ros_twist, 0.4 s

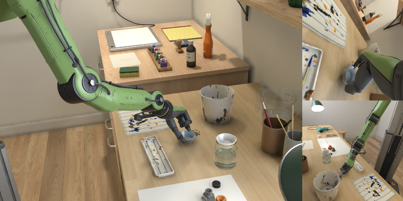R 465 -397 27, 11 -49 -87, 97 22 0, 38, tips 15 10 124, 15 82 125, 6 45 63, -10 43 56. Camera -479 -947 722, 72 53 -45, 57 -82 -6

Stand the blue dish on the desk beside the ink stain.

twist: {linear: {x: 0.000, y: 0.000, z: 0.000}, angular: {x: 0.00, y: 0.00, z: 0.00}}
gripper: {position: 0.041}
thumb: {thumb_x: -0.002, thumb_y: -0.037, thumb_z: 0.002}
index: {index_x: -0.003, index_y: 0.033, index_z: 0.003}
middle: {middle_x: 0.000, middle_y: 0.000, middle_z: 0.000}
ring: {ring_x: 0.000, ring_y: 0.000, ring_z: 0.000}
